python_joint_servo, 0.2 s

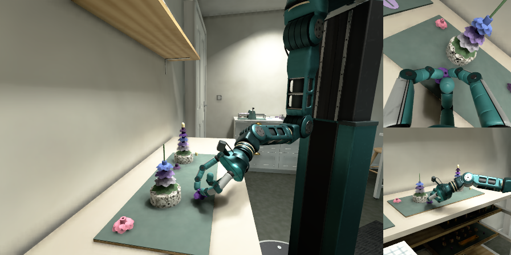R joints -17 -10 105 37 -37 79, 501 131 885, 79 -5 -61, -13 -99 -9, 17, tips 0 -17 142, 9 5 152, 19 -11 99. Torso joints 736. Camera 628 578 1149, -22 -96 -18, -97 22 -1
arm.servo_j([-0.305, -0.173, 1.841, 0.640, -0.653, 1.385])
arm.gripper.move(0.017)
arm.move_thumb(0.000, -0.017, 0.142)
arm.move_index(0.009, 0.005, 0.152)
arm.move_middle(0.019, -0.011, 0.099)
torso.move(0.736)

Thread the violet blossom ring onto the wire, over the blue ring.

arm.servo_j([-0.266, -0.148, 1.973, 0.561, -0.803, 1.503])
arm.gripper.move(0.002)
arm.move_thumb(0.000, -0.015, 0.141)
arm.move_index(0.006, 0.004, 0.150)
arm.move_middle(0.019, -0.011, 0.100)
